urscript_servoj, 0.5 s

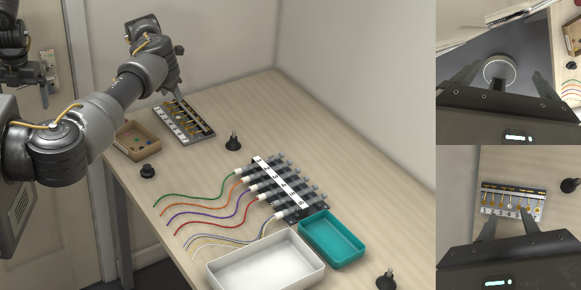R joints 90 24 -107 50 -65 -12 -28, 743 -380 129, 36 -25 -90, -57 -82 0, 50. L joints 103 -3 -99 78 -83 14 171, 531 -7 219, 0 0 -100, 0 -100 0, 110. Torso joints 756. Camera -771 -594 1156, 78 4 -62, 7 -100 3
servoj([1.5788, 0.4208, -1.8682, 0.8680, -1.1369, -0.2078, -0.4934]) # right
rq_move(139) # right
servoj([1.7942, -0.0488, -1.7244, 1.3607, -1.4571, 0.2527, 2.9764]) # left
rq_move(0) # left
set_torso([0.756])

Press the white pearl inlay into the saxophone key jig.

halt
